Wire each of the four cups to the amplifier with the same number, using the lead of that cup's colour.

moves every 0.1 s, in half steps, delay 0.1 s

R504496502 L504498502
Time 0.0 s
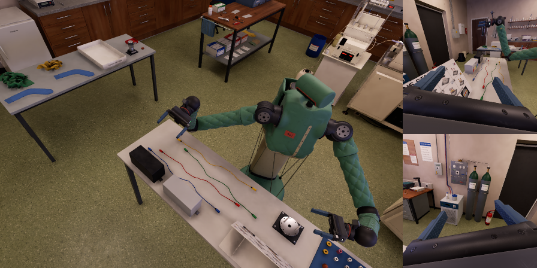C549 R472697430447507416419467548110e505800541 L647743341406507533533526591110e785813380

R504492502 L504494502
R504484502e498488499 L504486502e490490497
R504474502e501478498 L504474502e492478498
R503464504e501466498 L504462502e492466498
R505456504e500458500 L503456504e491460496
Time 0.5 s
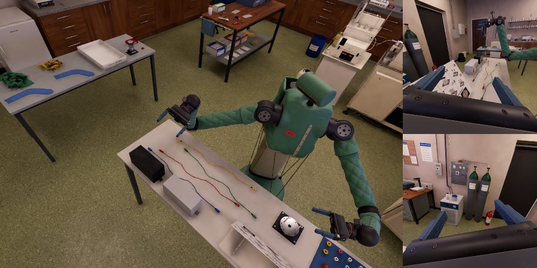C549 R472693430447507416419467548110e505797541 L648739341406507533533526591110e785810380

R505444503e496448500 L503446504e489454495
R504444502e496446500 L504446502e489454495
R504448502e496450500 L503448499e489454495
R504452502e498454499 L502452501e491458496
R504456502e500458500 L504458502e492462498
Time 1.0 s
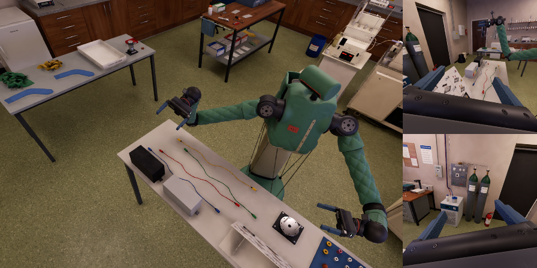C549 R472680430447507416419467548110e505785541 L647726341406507533533526591110e784798379

R504456502e500458500 L504460502e492462498
R504454502e498456499 L504456502e492460498
R504456502e501458498 L504456502e492460498
R504456502e501458498 L504456502e492460498
R503454504e500456500 L504454502e492458498
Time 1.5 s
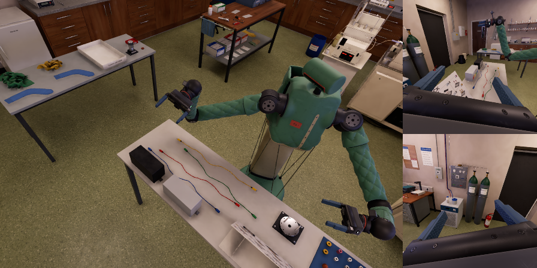C549 R472669430447507416419467548110e505774541 L647715341406507533533526591110e784787379

R503450504e498454499 L504452502e491458496
R505452503e498454499 L504456502e491460496
R505456503e498458499 L504458502e490462497
R504458502e500458500 L504458502e490462497
R504456502e500458500 L503458504e490460497
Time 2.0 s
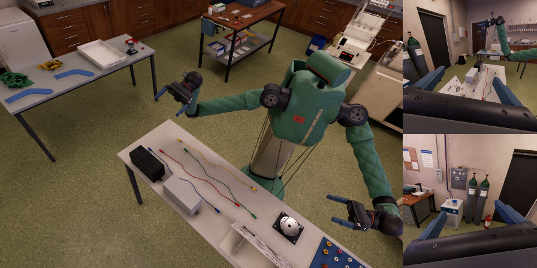C549 R472658430447507416419467548110e505762541 L648703341406507533533526591110e784775379

R504456502e501458498 L503456504e492460498
R505456503e501458498 L504458502e492460498
R505462503e503464499 L504462502e491462500
R503472504e504474500 L504474502e493472501
R503484504 L504484502
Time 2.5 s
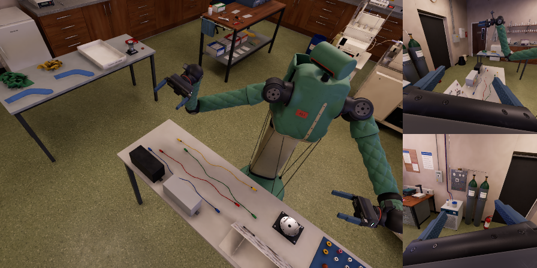C549 R472648430447507416419467548110e505752541 L647693341406507533533526591110e785765379

R504492502
hold
hold
hold
hold
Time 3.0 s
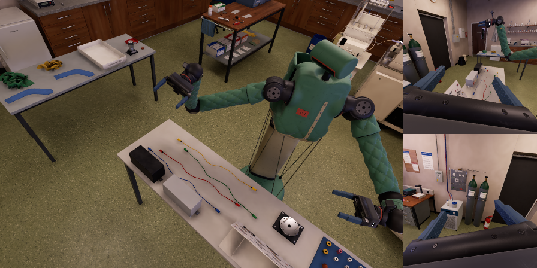C549 R472647430447507416419467548110e505750541 L647693341406507533533526591110e785763380

B500498498
B499493494
B498487488
B497480482
B497473476
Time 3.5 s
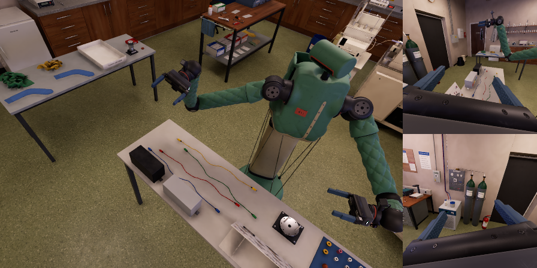C549 R467647437445507417420466550110e503751546 L640693344407507535536526590110e779763379

B496467470
B495462465
B493457461
B493453457
B493452455
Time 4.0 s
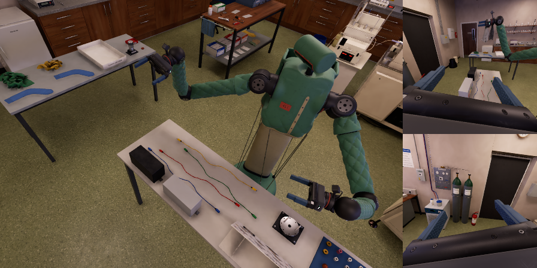C549 R439647475435507425427467560110e491751576 L600693361412507546547526585110e745762378

B492448452
B491447452
B492449453
B492449452
B493451455
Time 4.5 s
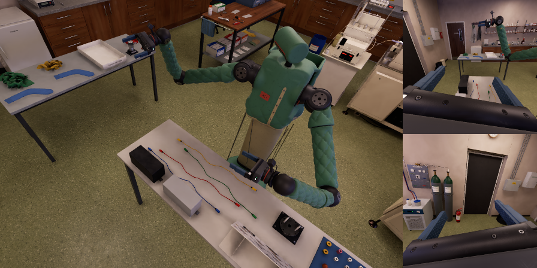C549 R410647533423507437439467572110e479751622 L548692393421507561561526575110e696763384

B493453457
B494457461
B494462465
B495466469
B496472474
